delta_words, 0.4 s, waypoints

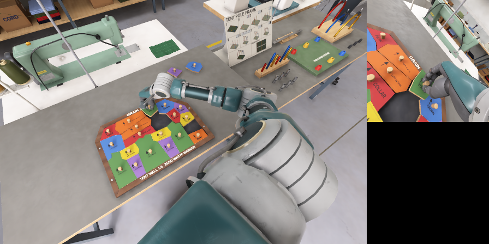R -163 633 461, 0 100 -1, -80 1 60, 3, tips 15 38 124, 24 57 126, 6 55 124, -10 43 56, -22 42 51. Base. Head -44 59. Camera 696, 0 86 51, 100 0 0

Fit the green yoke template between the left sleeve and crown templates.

R right 1 down 10 away 1 cw 1 close 3t502511496i498490496m501498500r500499500l500500500 B500500500
